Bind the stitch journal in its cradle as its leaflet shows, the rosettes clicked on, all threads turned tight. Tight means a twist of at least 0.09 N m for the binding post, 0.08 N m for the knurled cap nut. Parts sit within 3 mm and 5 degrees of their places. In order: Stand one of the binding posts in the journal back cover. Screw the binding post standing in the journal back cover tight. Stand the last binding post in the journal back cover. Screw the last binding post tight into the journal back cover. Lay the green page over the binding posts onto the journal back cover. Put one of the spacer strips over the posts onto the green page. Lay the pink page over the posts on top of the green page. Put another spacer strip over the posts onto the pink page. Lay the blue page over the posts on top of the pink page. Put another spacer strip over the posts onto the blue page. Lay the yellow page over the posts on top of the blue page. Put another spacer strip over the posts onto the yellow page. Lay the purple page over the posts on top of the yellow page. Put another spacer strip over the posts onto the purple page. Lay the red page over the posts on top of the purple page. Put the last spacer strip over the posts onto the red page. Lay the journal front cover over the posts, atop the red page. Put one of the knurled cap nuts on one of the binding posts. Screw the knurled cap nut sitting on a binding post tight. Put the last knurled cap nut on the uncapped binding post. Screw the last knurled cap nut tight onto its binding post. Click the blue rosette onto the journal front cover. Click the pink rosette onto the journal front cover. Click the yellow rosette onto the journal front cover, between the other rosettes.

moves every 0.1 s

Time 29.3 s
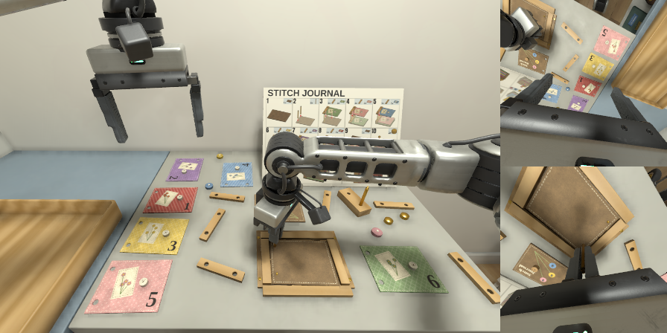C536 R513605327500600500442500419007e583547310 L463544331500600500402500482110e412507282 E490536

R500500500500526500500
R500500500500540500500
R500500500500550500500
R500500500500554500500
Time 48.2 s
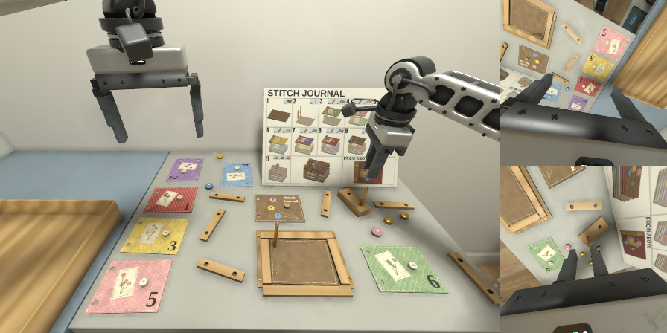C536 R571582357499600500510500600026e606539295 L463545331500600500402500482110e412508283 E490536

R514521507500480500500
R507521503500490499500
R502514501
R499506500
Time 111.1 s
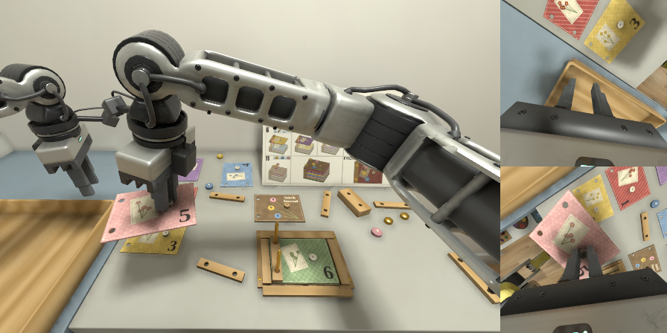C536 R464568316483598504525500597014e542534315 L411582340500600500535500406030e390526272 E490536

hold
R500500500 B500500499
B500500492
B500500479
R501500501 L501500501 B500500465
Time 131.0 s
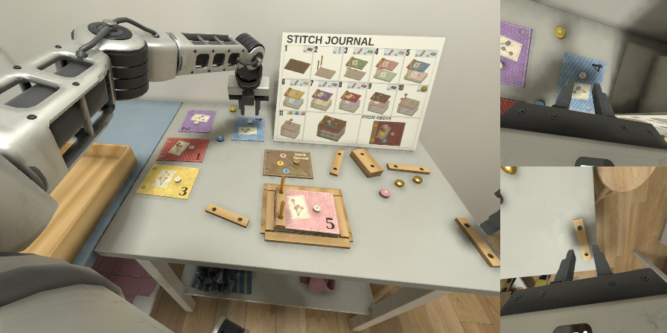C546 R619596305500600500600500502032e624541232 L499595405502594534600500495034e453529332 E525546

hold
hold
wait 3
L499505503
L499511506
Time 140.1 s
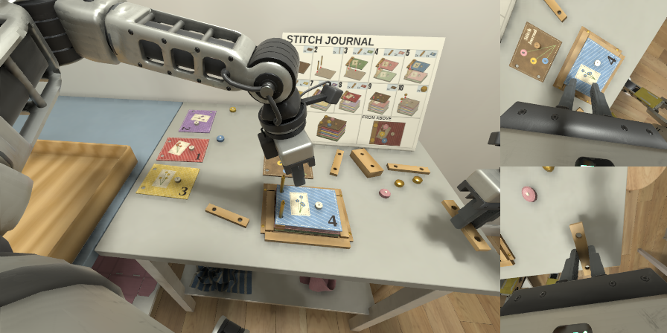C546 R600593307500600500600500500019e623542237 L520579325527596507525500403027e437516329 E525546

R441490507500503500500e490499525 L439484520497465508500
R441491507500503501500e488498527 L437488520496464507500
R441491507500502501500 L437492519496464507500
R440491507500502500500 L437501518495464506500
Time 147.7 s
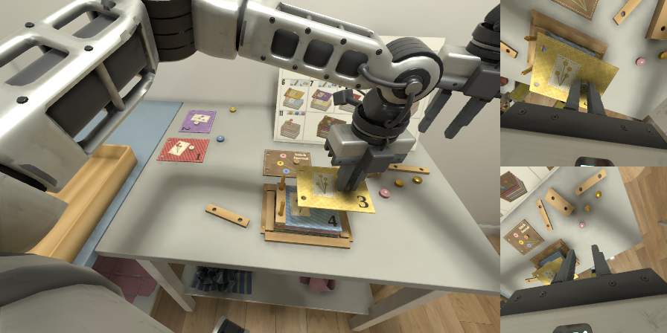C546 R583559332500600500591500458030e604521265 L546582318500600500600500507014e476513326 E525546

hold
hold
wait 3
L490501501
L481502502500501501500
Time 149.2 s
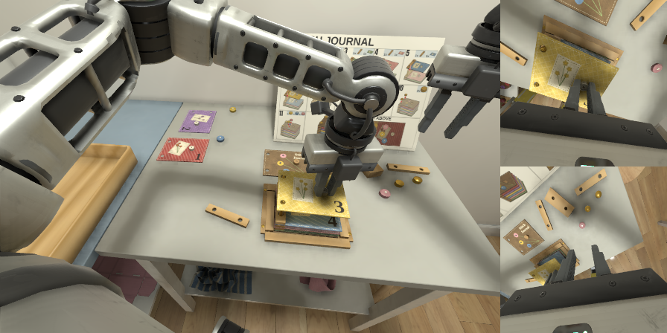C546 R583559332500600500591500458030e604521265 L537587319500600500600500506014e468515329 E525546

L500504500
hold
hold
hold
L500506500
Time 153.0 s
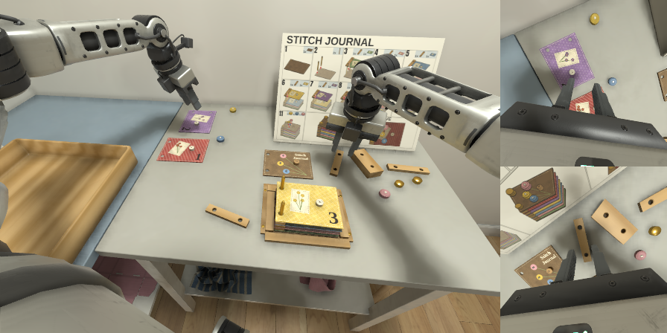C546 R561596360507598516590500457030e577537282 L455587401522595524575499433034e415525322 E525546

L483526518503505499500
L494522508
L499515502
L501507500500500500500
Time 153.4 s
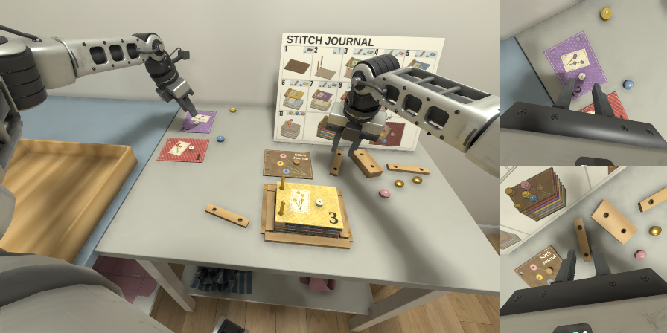C546 R561596360507598516590500457030e577537282 L452595404523594525572500431034e417530323 E525546

hold
hold
R500506501
R500512502
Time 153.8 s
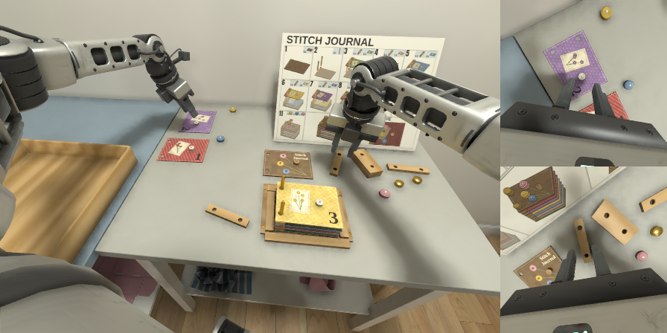C546 R561598360507598516590500457030e576537282 L452596404523594525573500431034e417530324 E525546

R501519503
R502522504
R501520503
R501514502
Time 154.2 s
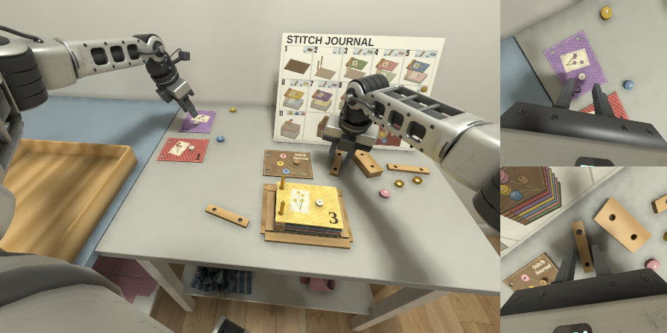C546 R561606362507598516590500457030e572542283 L452596404523594525573500431034e417530323 E525546

R500510501
R501507501
hold
hold
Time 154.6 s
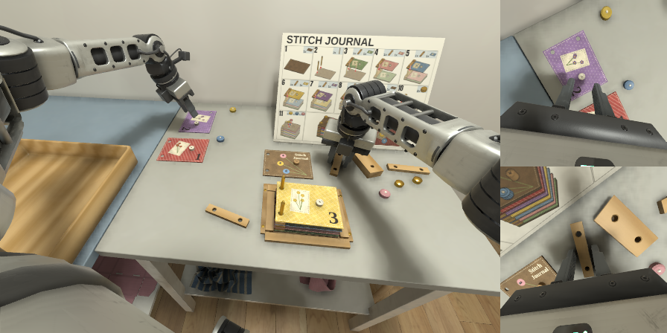C546 R562608362507598516590500457030e570543283 L452596404523594525573500431034e417530323 E525546

R499500500500500500470
hold
hold
hold
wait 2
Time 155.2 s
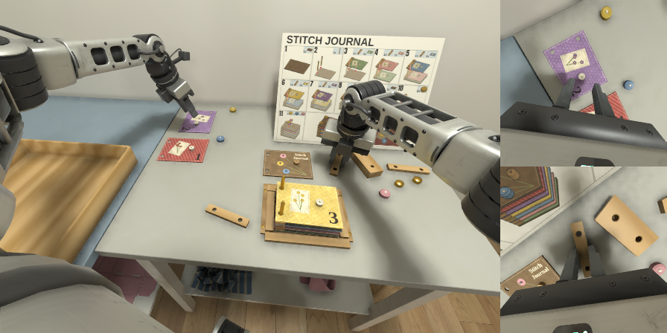C546 R561608362507598516590500457019e570543283 L452596404523594525573500431034e417530324 E525546

R500493500
R500485499
R496474494500498500500
R490467487500497500500
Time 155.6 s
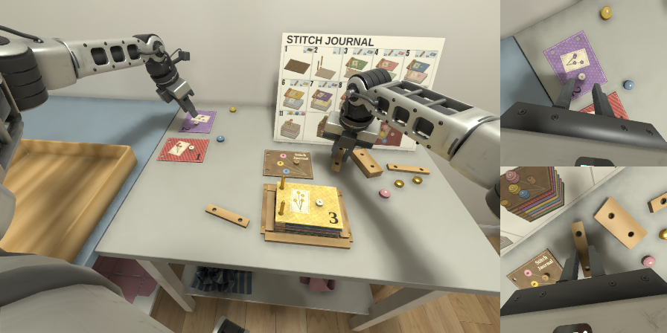C546 R560600360507598516591500459019e574540282 L452596404523594525573500431034e417530323 E525546

R483471476500495500500
R476479467499494501500
R472484460499492501500
R469486456499491500500
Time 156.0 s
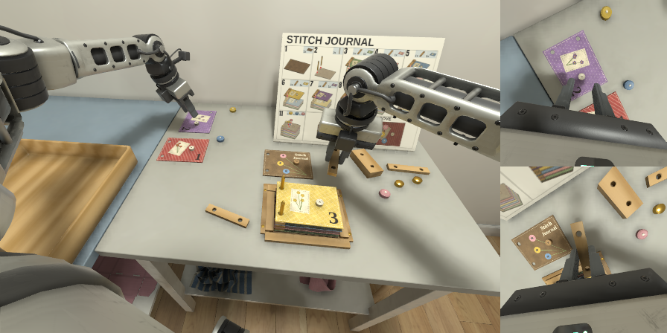C546 R550591345505598517595500469019e587535278 L452596404523594525573500431034e417530324 E525546

R467487454499491500500
R466487454499491500500
R468487456499492500500
R470488459499492500500
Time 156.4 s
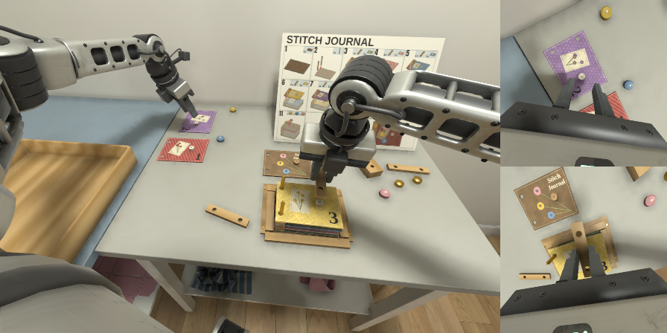C546 R536585326504598518598500481019e593533275 L452596404523594525573500431034e417530324 E525546

R474490465499493501500
R479492472499494501500
R485494480500496500500
R491496488500498500500
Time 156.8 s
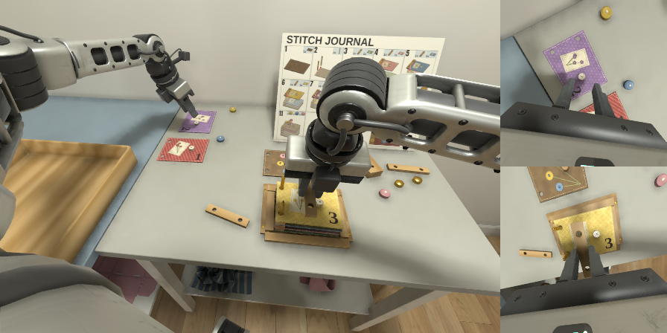C546 R528582315502598518599500488019e593531275 L452596404523594525573500431034e417530324 E525546

R496498494
R498500498
R499500500500499500500
hold
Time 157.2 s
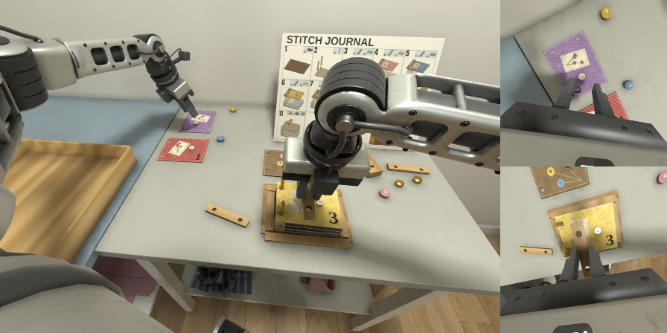C546 R527582314502598517599500489019e592531275 L452596404523594525573500431034e417530324 E525546

R500500500500500500500
hold
hold
R494501505
R487501510
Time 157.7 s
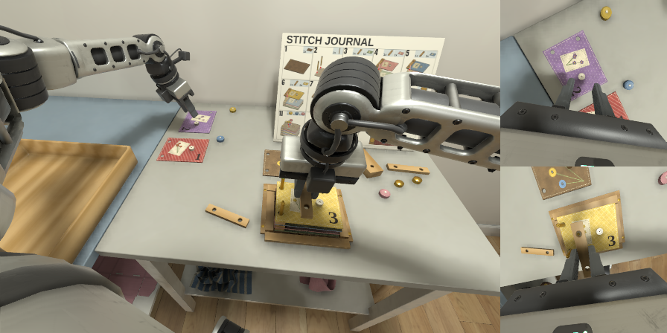C546 R526582315502598517599500489019e591531276 L452595404523594525573500431034e417530324 E525546

R483502513
R482502513
R484502512501500500500
R487502509
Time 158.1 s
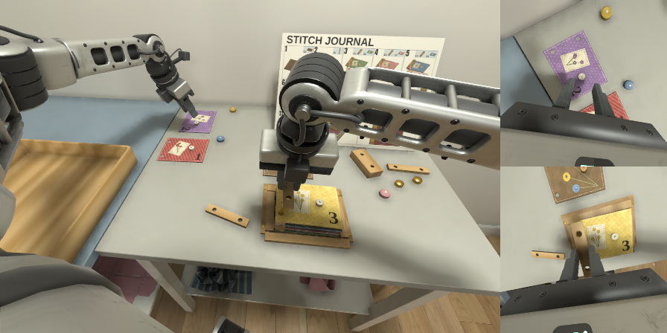C546 R519583320502598518599500489019e584531280 L452596404523594525573500431034e417530324 E525546

R493504505
R498506501
R500508500
R500509500
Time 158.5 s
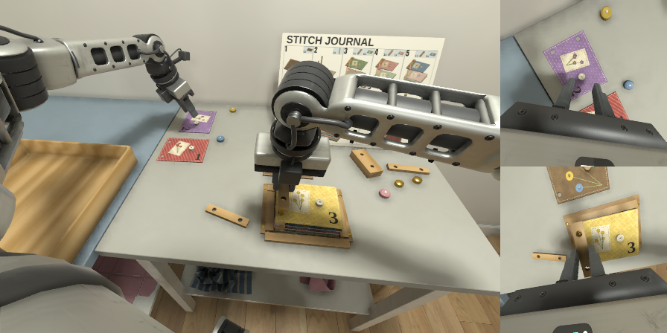C546 R517586321502598518599500489019e582532280 L452595404523594525573500431034e417530324 E525546

R500509500
R500507500
R500504500
hold
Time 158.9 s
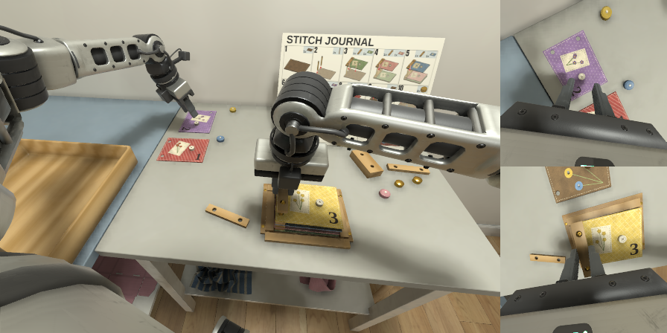C546 R517588321502598518599500489019e582534280 L452596404523594525573500431034e417530324 E525546

hold
hold
R500504500 L501506502
R500509500 L502512504
R500512500 L503518506
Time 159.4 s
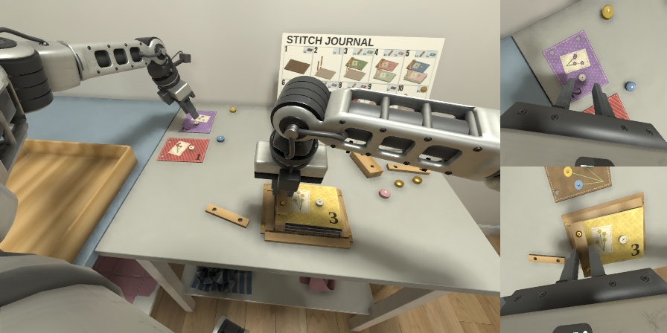C546 R517590321502598518599500489019e582535280 L453598405523594525573500431034e419531324 E525546

R500512500 L503522507
R500511500 L504519505
R500510500 L503514504
R500508500 L502509503
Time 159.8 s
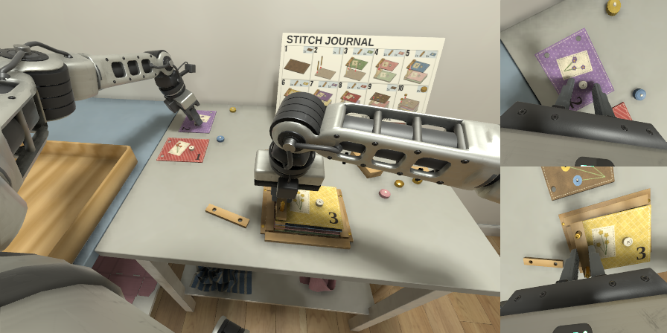C546 R517595321502598518599500489019e581537280 L454606407523594525572500431034e424536326 E525546

R500505500 L501506501
R500502500 L501502501
hold
hold
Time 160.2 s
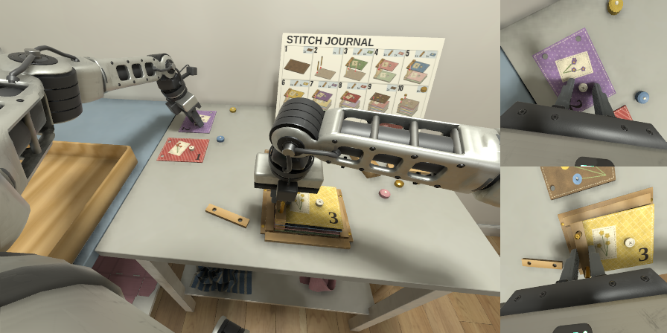C546 R517596321502598518599500489019e581538280 L455607408523594525573500431034e425537327 E525546

R500501500500500500511 L500501500500500500466
hold
L500500500
hold
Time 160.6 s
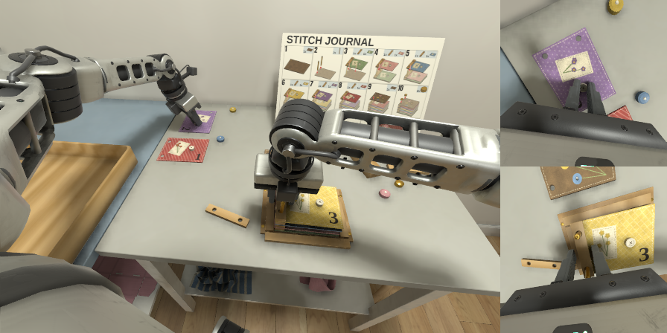C546 R517596321502598518599500489030e581538280 L455607408523594525573500431014e425537327 E525546

hold
hold
R500492500 L500492500
R502483500500499500500 L501482499500499500500
R510471500499496500500 L508469493500496500500
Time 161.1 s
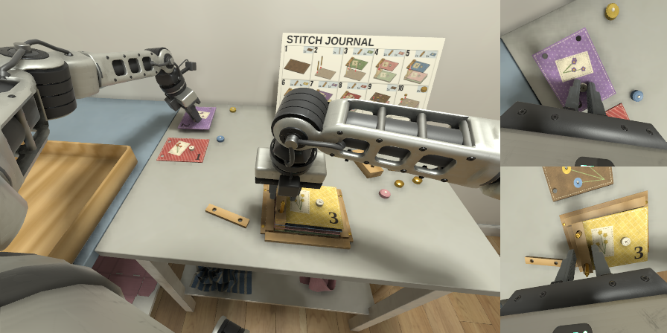C546 R518591321502598518600500490030e582536280 L455602407523594525574500432014e424535326 E525546

R521464501498492500500 L517461485500492500500
R539471502497485500500 L529463475500486500500
R553485502496479500500 L539471467499481500500e491474494
R561493502496476500500 L544476463499479500500
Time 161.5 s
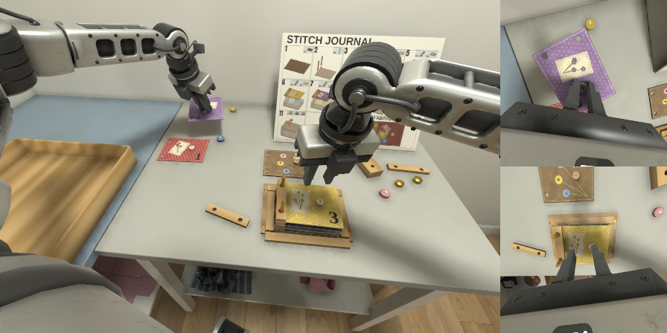C546 R537581322498599514599500515030e594531274 L469588396516594530587501450014e417524323 E525546

R562494502496476499500 L545477462499479500500
R562495502496476498500 L544479462499478499500
R562495503496476498500 L544481462500478499500
R562495502496476498500 L546484461500478500500
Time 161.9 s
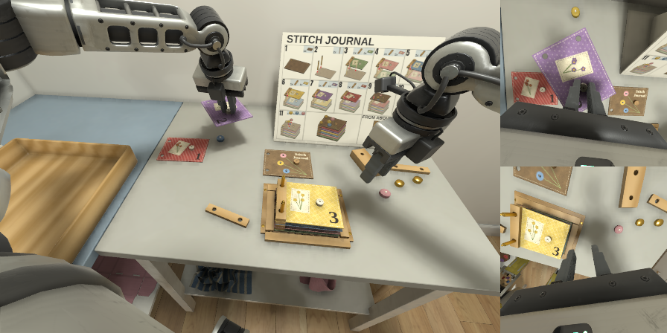C546 R563578323496600507587500549030e607530263 L488578380507594534598500480014e422516324 E525546

R562495502497476498500 L546487460499477500500
R560495502497476498500 L546493460499477500500e543484509
R557495502497477497500 L546499459500477500500e547485507
R549496502498481497500 L547503458500477500500
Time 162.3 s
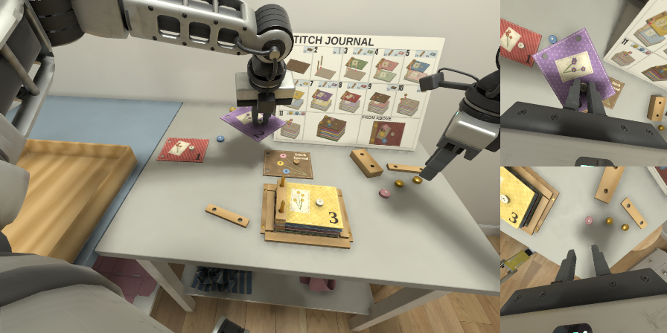C546 R589576325498600501566501575030e613528256 L509576362494594534599501514014e440510328 E525546

R539497502499485497500 L547504459499477499500
R526497501499490498500 L547506459499477499500
R516498501499494499500 L546506458500477499500
R507500501500497499500 L545506459500478500500
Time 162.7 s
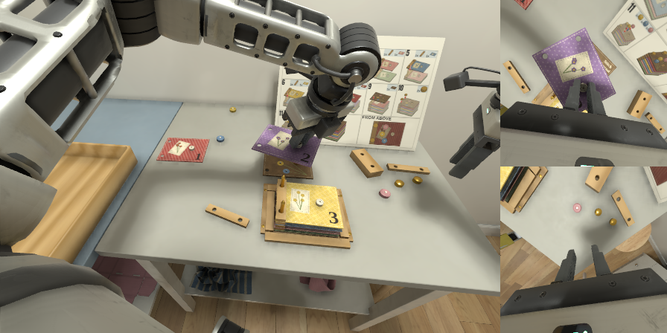C546 R599575325500600500555500583030e614528255 L529578345484594530588500547014e465509328 E525546

L543506462500479500500
R499500500 L537505467500482500500
L529504474500486499500
L520503482500491499500
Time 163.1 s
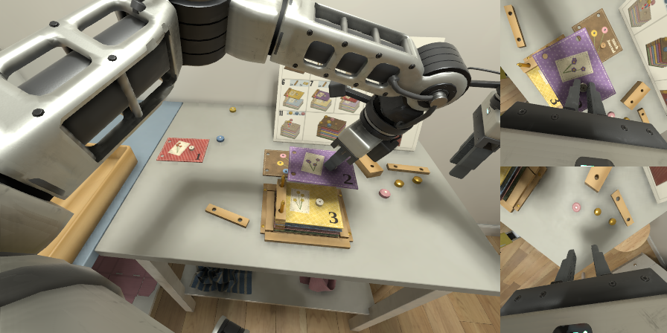C546 R599575325500600500555500584030e614528255 L544580332477594525574500567014e485513322 E525546

R500500500 L512502489500495500500
L505501495500497500500
L501500499
hold
hold
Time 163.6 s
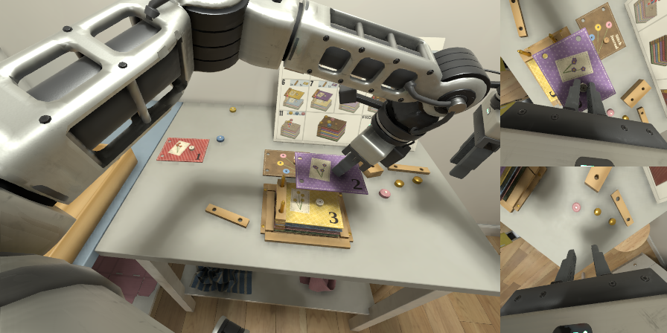C546 R599575325500600500555500583030e614528255 L546581330476594524572500570014e489514320 E525546

hold
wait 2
L494500495e496494501
L488501488
L484502484
